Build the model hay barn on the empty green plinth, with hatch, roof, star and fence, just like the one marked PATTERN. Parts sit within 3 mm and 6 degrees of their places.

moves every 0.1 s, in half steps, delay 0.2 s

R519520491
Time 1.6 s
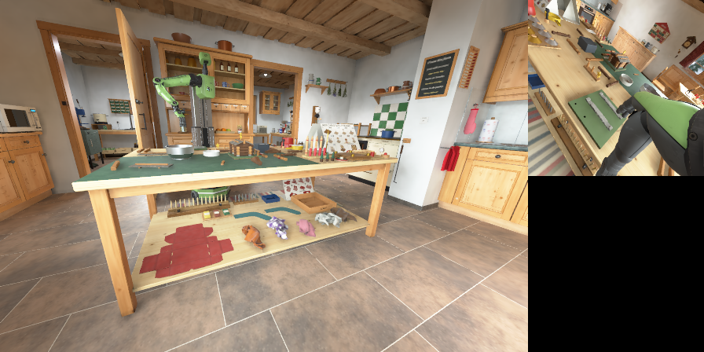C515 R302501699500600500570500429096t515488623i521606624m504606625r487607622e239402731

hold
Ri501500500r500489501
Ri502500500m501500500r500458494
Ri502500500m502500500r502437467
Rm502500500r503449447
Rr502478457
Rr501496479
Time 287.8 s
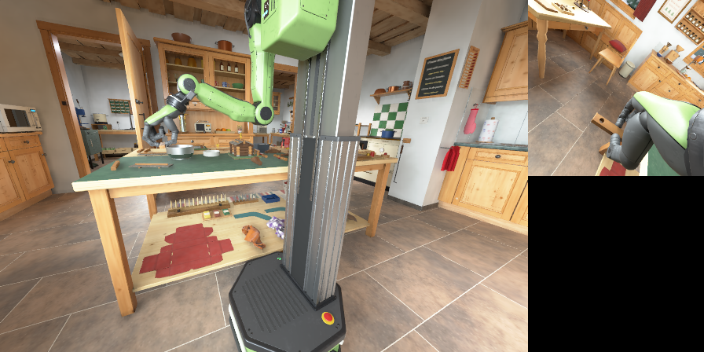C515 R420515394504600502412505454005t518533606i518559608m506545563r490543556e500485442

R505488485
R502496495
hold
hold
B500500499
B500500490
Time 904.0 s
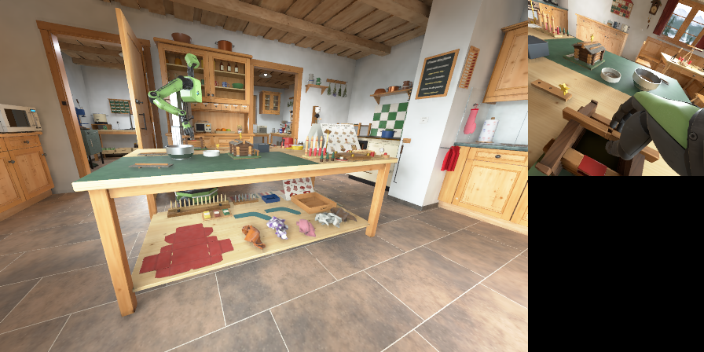C515 R337523663522597511540502408024t515527624i524565625m507566625r490542560e252442682

R500494500r500499502
R500486500
R501480498
R502476496499500502500
R502472496
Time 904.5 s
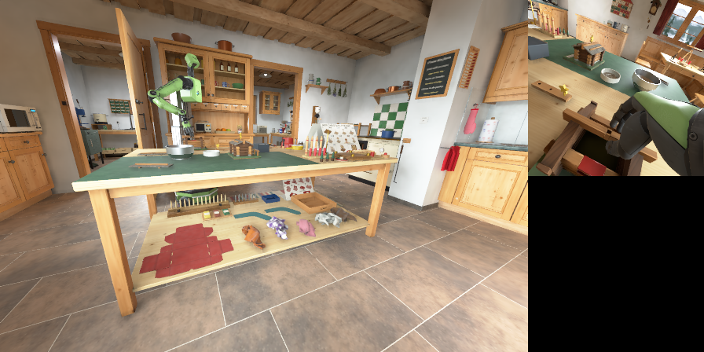C515 R337521663522597511540502408024t515528624i524566625m507566625r490540566e252439680

R501470498
R503472499
R504480502
R503488503502500501500
R503494503
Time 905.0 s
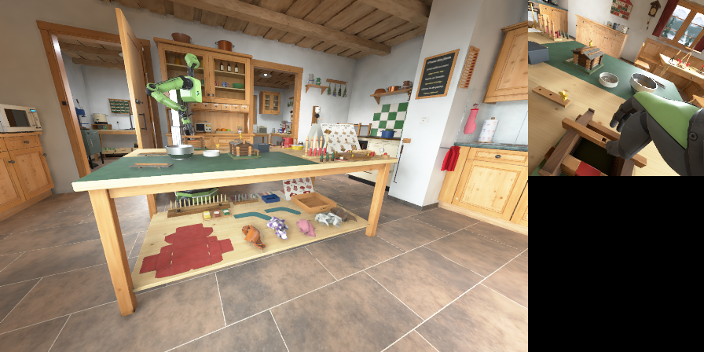C515 R337513662521597511540501408024t515528624i524566625m507566625r490540566e256427670

hold
R503504499
hold
hold
Rt500499500i500502500m500499500
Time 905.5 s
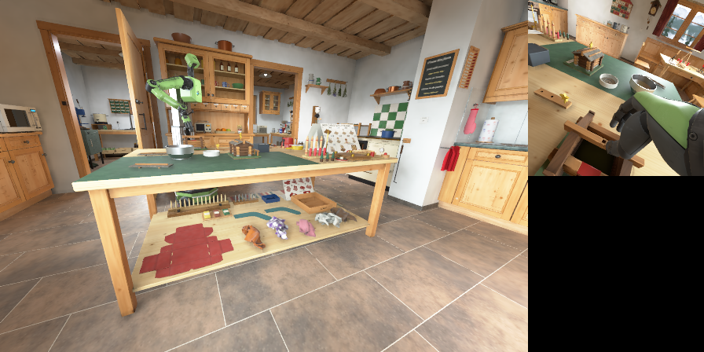C515 R337510663521597511540502408024t515528624i524566625m507566625r490540566e259421666

Rt500490502i499512503m499493496
Rt499477502i497525502m498482478
Rt500467499i496531499m499480463
Rt500470497i493526496m502488460
Ri494515496m501495473
Rm500499488
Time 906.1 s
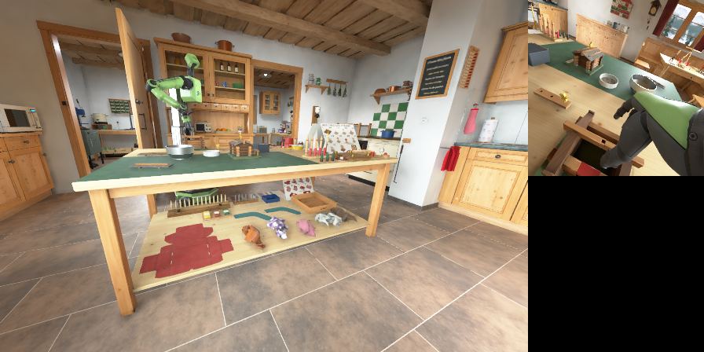C515 R337511663521597511540502408055t515501626i520596627m506546594r490540566e259421666

Rm500499495
hold
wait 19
R504504500497500501500t500509502i500489502
R506504501496498500500t500516501i500482498
R512502503493496501500t500515499i500484496
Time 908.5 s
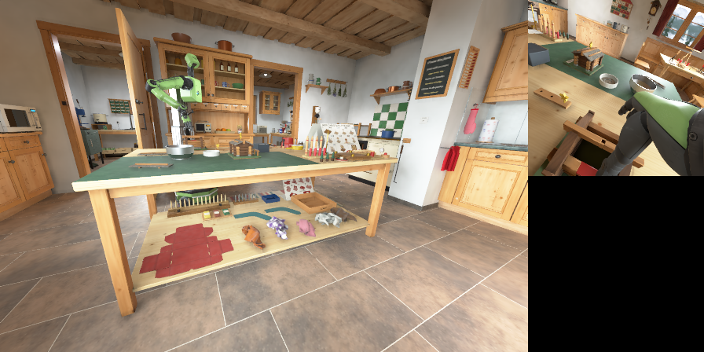C515 R337511663521597511540502408071t515488623i515605624m506543574r490540566e258422667

R517502506490496502500t500511495i500488488
R524500511488494503500t500509489i501489485
R528500515489492506500t501511484i501489488
R533498519489492506500t501510487i501490494
R536498523490492507500t501512493i501491499
